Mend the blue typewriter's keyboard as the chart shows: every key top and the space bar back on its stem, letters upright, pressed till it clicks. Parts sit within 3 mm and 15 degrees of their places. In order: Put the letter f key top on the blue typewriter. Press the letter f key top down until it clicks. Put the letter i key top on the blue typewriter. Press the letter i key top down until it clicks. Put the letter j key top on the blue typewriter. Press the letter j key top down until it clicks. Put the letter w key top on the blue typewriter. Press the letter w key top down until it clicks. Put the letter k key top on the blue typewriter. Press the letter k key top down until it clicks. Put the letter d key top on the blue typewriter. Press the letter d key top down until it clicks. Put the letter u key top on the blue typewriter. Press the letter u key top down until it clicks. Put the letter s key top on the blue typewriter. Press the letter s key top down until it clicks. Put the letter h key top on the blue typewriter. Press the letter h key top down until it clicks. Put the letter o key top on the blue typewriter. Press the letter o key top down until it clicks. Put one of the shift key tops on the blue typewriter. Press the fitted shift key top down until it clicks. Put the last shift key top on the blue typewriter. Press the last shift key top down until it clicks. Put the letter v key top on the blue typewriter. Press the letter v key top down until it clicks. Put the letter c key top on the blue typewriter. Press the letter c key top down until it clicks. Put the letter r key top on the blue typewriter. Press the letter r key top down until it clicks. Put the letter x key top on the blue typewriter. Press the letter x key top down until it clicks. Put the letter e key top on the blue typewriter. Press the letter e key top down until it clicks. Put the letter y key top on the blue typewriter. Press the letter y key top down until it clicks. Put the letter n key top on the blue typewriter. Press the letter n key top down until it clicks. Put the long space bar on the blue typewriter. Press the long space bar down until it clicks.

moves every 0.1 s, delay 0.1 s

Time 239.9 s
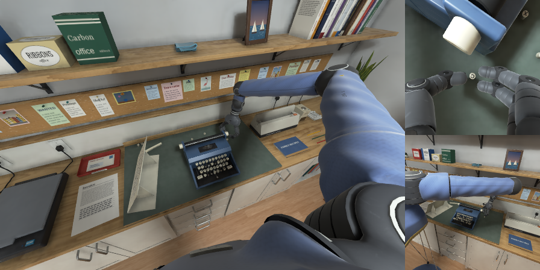C545 R546692440483597480423500564019t500479658i515520660m485520660e621560379 E480545

hold
R499508500
R499517501
R499521500
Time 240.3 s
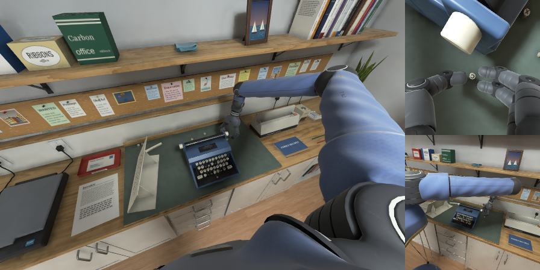C545 R546696440483597480423500564019t500479658i515520660m485520660e620562380 E480545

R499518499
R499512498
R499507498
hold
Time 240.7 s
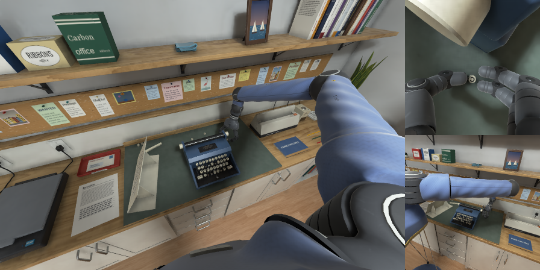C545 R546702440483597480423500564019t500479658i515520660m485520660e618566380 E480545

hold
R500498499
hold
Rt500504500i500496500m500496500
Ri500495500m500495500
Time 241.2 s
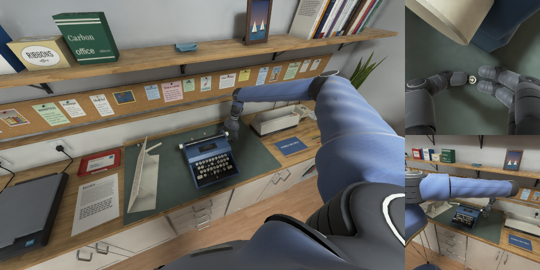C545 R546703440483597480423500564018t500479658i515519660m485520660e618566380 E480545

Rt500504500m500495500
Rt500503500i500496500m500496500
Rt500500499i500499500m500499500
Rt500501499i500498499m500498499
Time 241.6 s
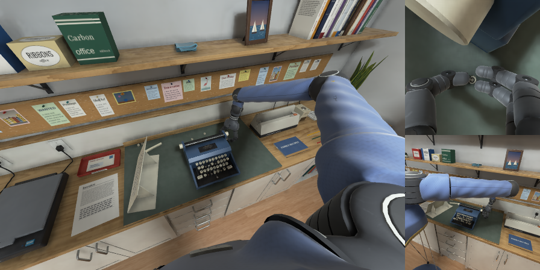C545 R546703440483597480423500564009t500484658i515514660m485515660e618566380 E480545

Rt500499500i500499500m500499500
Rt500501500i500498499m500498499
Rt500502500m500497499
R499495499i500498499
